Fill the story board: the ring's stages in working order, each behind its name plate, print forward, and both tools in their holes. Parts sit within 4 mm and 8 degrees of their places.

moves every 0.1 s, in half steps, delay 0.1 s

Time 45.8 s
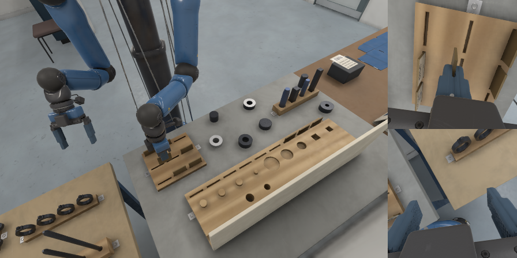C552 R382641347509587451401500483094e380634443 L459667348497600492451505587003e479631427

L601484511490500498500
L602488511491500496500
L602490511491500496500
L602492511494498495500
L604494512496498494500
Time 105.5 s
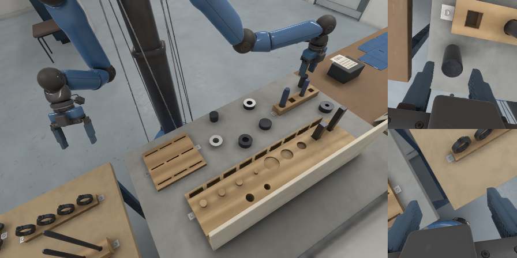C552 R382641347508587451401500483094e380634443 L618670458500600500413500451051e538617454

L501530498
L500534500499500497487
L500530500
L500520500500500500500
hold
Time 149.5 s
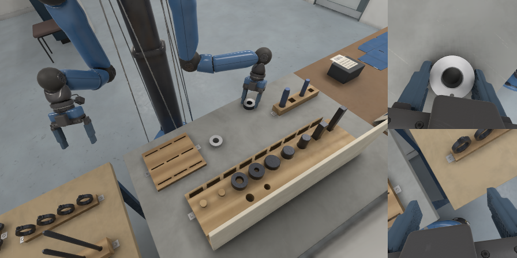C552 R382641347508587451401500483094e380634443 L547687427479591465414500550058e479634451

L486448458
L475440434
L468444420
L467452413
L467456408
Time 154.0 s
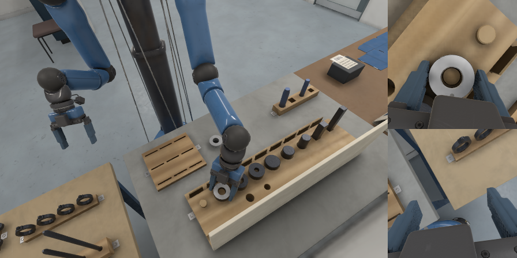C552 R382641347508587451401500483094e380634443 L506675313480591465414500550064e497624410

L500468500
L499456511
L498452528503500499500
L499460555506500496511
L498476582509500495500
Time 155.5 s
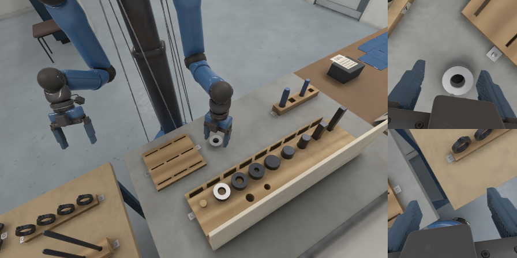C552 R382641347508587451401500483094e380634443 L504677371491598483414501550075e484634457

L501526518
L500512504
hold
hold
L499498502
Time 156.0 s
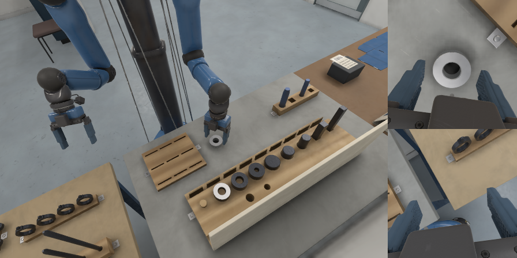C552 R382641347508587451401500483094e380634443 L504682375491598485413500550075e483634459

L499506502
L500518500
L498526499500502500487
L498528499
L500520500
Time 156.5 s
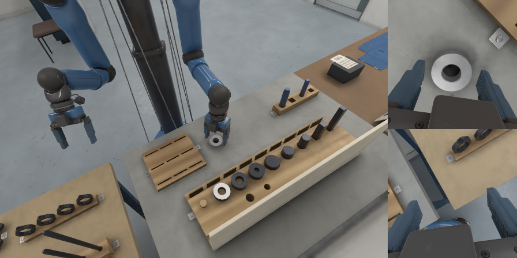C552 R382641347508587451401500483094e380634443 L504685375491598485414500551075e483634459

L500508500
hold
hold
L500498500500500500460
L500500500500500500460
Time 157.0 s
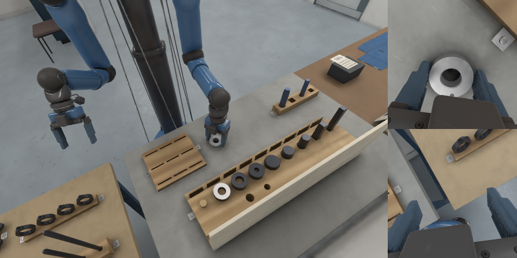C552 R382641347508587451401500483094e380634443 L504688375491598485414500551057e483634459

L500500500500500500490
L500500500500500500490
L501490498500500500490
L500472496
L497454477
L490442454
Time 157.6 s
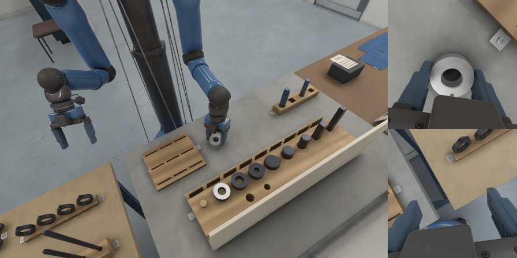C552 R383641347508587451401500483094e380634443 L504683373491598485414500551057e484634457

L487440432
L484448418
L483456413
L482462410
L482466408
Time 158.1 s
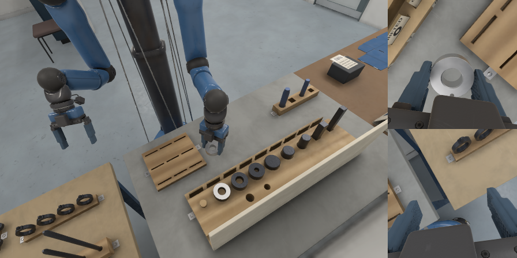C552 R383641347508587451401500483094e380634443 L500670353491599485414500551057e488633440

L482470408
L481474408
L481480406
L481486406
L481490406
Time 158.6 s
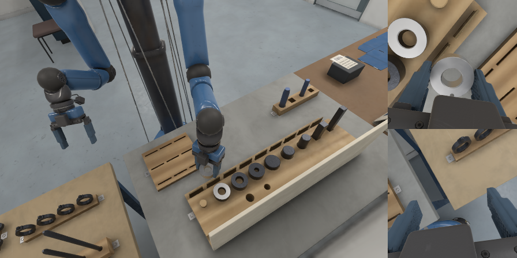C552 R382641347508587451401500483094e380634443 L495664327491599486414500551057e490626415

L482500408
L484514414
L488524435
L492526465
L497520488
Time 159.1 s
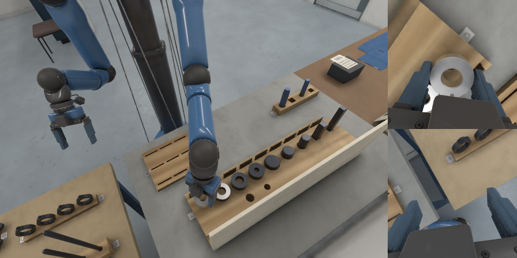C552 R382641346508587451401500483094e380634443 L490669305491599486414500551057e490613393

L501508498
hold
hold
hold
L502504501
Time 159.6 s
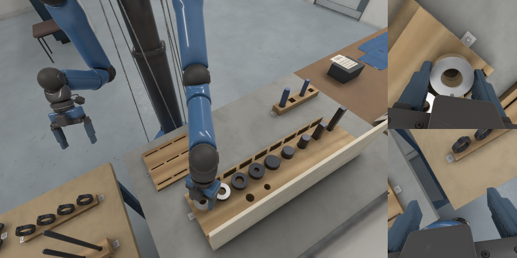C552 R383641347508587451401500483094e380634443 L490670304491598485414500551057e490613393

L504508502
L501508503
L499508502
L499510502
L500512500
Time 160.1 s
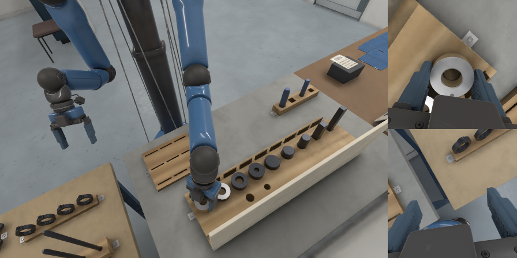C552 R383641347508587451401500483094e380634443 L491673304491598485414500551057e490613393

L500512500
L500506500
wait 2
L501502503500500500510
L499502502500500500506
hold
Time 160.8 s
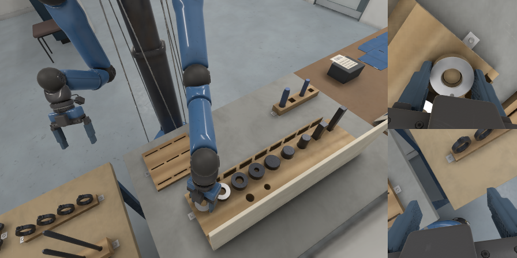C552 R382641347508587451401500483094e380633443 L491675304491598485414500551057e490613393

hold
hold
hold
L502488501
L502472501
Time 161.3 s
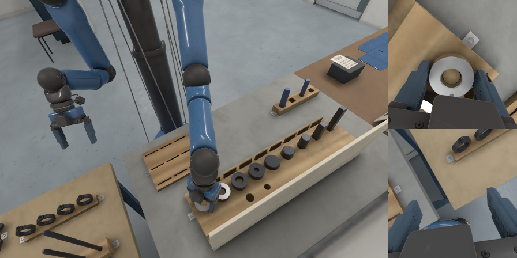C552 R382641347508587451401500483094e380634443 L490675304491598485414500551063e490613393

L510458511498496499500
L528454530496490500500
L548458548494484499500
L561464563492480499500
L569470571491478500470
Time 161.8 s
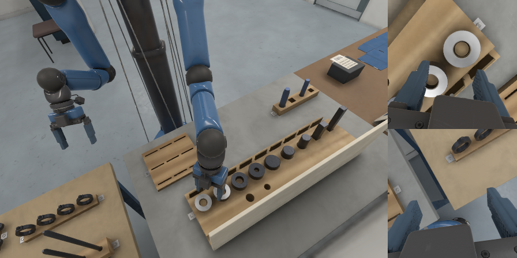C552 R382641347509587451401500483094e380634443 L500664314494598479409503541063e492621404

L573476575491478500500
L573480575492478499500
L573482575495478498500
L573484575495478498500
L573486575495476498500
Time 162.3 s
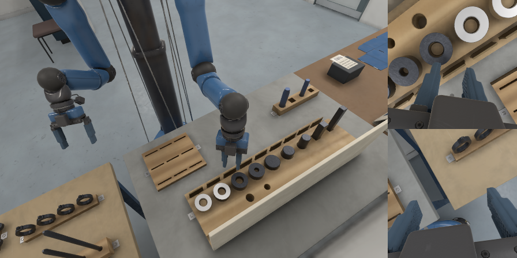C552 R382641347508587451401500483094e380634443 L520658335500596471402506521033e495629423

L573486575496476498500
L574486578496478498500
L574488578496478498500
L574490578499476497500
L574492578499476497500
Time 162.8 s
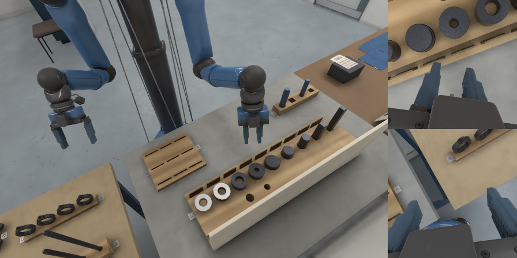C552 R382641347508587451401500483094e380634443 L541654356508594468400508498033e496632436

L574492578501476498500
L574492578503476499500
L574492578503476499500
L574494578503478499500
L574494580503478499500
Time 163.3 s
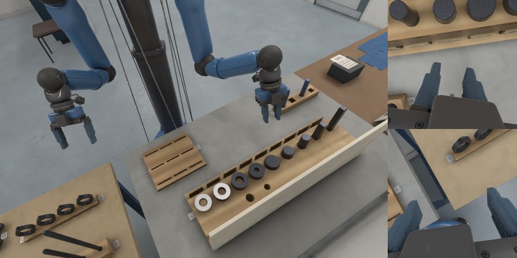C552 R382641347508587451401500483094e380634443 L561652378515595471403508476033e498633441

L574494580504476500500
L573494577504476502500
L572496579505476504500
L574498580505476504500
L574498580505478504500
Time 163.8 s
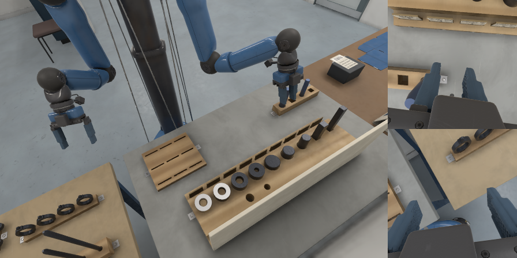C552 R382641347509587451401500483094e380634443 L579651398518596478410507457033e503632442

L572498579504478506500
L570500578504476506500
L570502578506476507500
L568506577505478509500
L566508576502478510500
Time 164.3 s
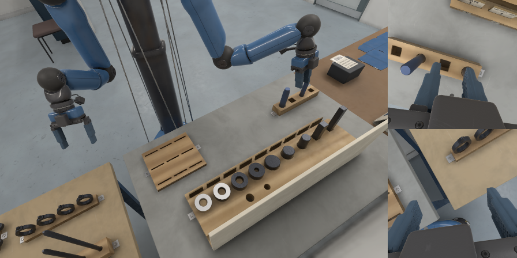C552 R382641347509587451401500483094e380634443 L599651420516598485421503439033e517628444

L555512562501482507500
L536516541503488503500
L519514522502492501500
L506504507
hold
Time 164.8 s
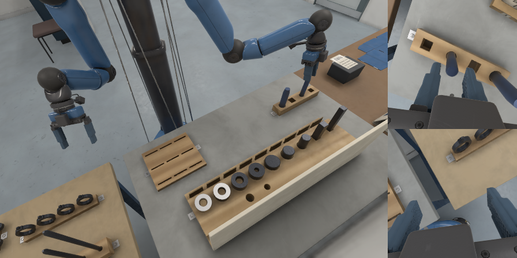C552 R383641347508587451401500483094e380634443 L610655433512598487429500429033e527624447

hold
hold
L500510500500502500500
L501520498
L499532497
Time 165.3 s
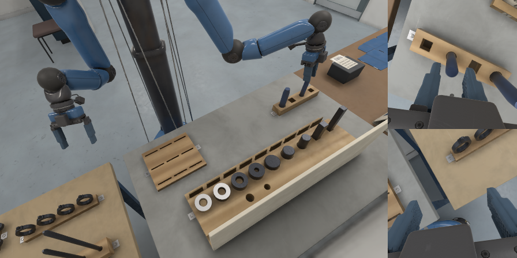C552 R382641347508587451401500483094e380634443 L610656432512598488429500430033e527624447

L498538499502500501491
L500532500
L500520500
L500510500
L500502500
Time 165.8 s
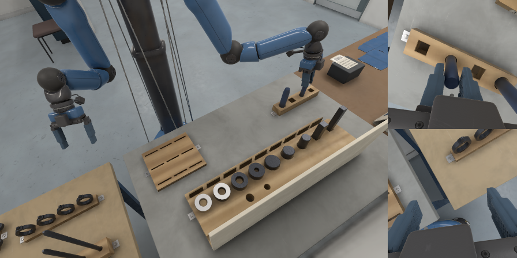C552 R382641347508587451401500483094e380634443 L609664432512599488429500430024e525625447

hold
L500500500500500500476
L500500500
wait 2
L500496500
L500480500
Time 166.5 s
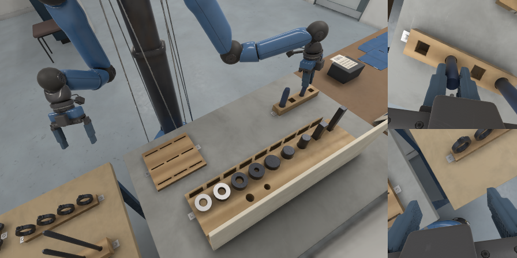C552 R382641347508587451401500483094e380634443 L610664432512599488429500430019e525625447

L500458500
L500440500
L498432499
L492440488499500497500
L485456471497500497500
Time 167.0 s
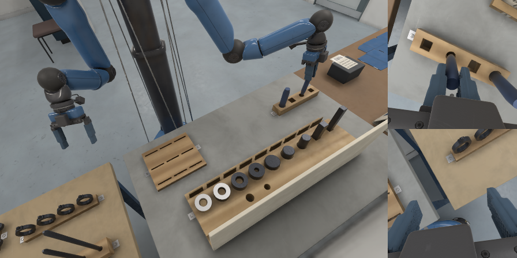C552 R383641347508587451401500483094e380634443 L609651432512599488429501430019e528623446

L472466446497500492500
L460472424498500490500
L452480412496500489500
L451482410493500490500
L451486410493502492500
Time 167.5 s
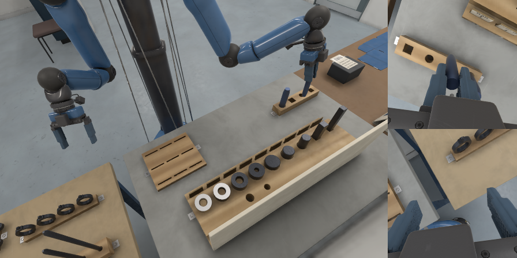C552 R383641347508587451401500483094e380634443 L600644413521597485429504429019e520627440

L453488410494502493500
L451490410494500495500
L451490410493500497500
L451492410494500499500
L449494409494500499500
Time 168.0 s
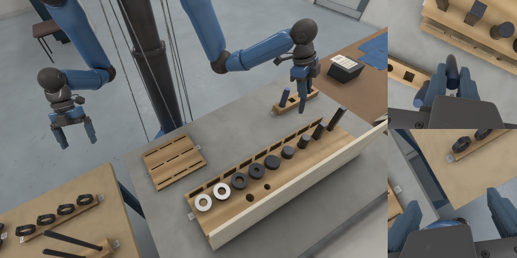C552 R383641347508587451401500483094e380634443 L586641388525595480429504430019e513628434

L449494409495502502500
L449496409497502503500
L449498409497500503500
L448498411498500505500
L448500411499500506500
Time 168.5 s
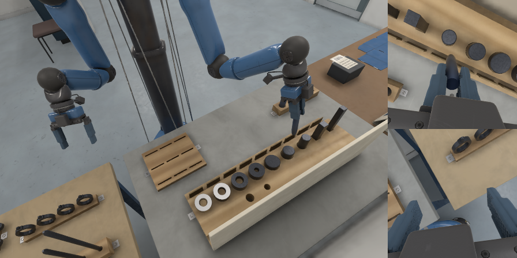C552 R383641347508587451401500483094e380634443 L572641362523594477429500430019e511626424

L448502412502500505500
L448504412504502506500
L448506412505502509500
L448508412507500508500
L449512415508500506500
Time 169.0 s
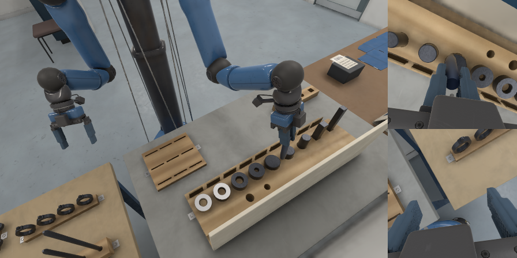C552 R383641347508587451401500483094e380634443 L558643337517597481429498430019e510619408

L451520419508500506500
L458526428508500506500
L471528452505500504500
L485526475
L494514493500500500500
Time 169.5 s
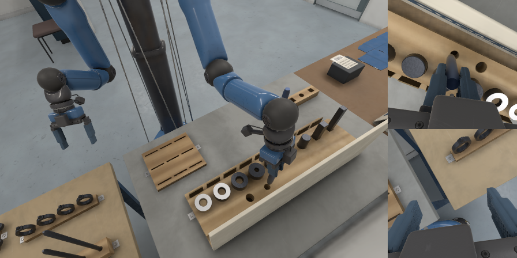C552 R382641347508587451401500483094e380634443 L547649319512598488429500430019e509612397

L499502502
hold
hold
L500502500
L502506501
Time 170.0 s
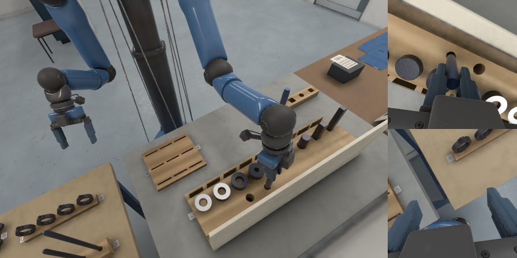C552 R383641347508587451401500483094e380634443 L547651318512598488429500430019e509612397

L501510503499500502500
L499514502
L499522502
L499528502
L499530502
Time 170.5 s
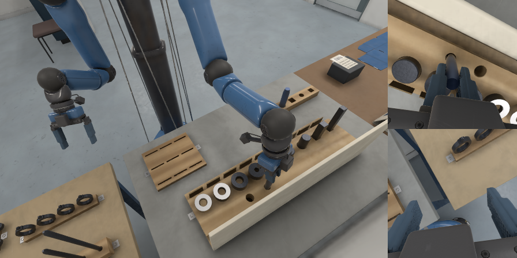C552 R383641347508587451401500483094e380634443 L547657318512599487429499430019e509613398

L500530500
L500520500
L500510500
L499504502
hold
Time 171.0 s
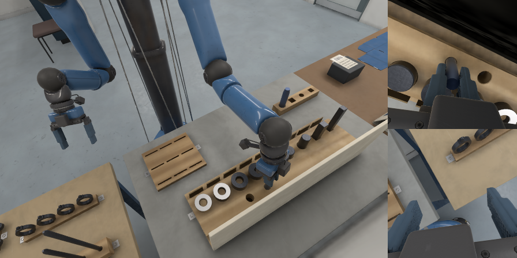C552 R383641347508587451401500483094e380634443 L547663318512599488429499430019e508614398

L499498502
hold
L500500500500500500510
L500500500500500500506
hold
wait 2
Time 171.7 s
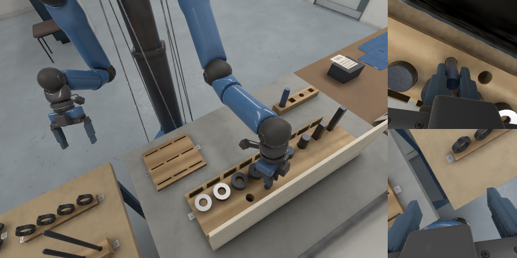C552 R382641347508587451401500483094e380634443 L547663318512599487429499430023e508614399

hold
L500496500
L500478500
L501456503
L504434511498500499500
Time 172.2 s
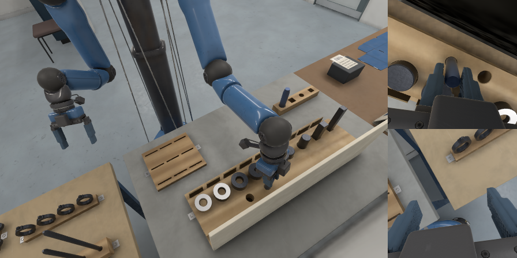C552 R382641347508587451401500483094e380634443 L547661318512598487429499430025e508614398

L509418524497498497500
L520424549494496495500
L529440572488494492515
L534458586486494492500
L537470592489494491500
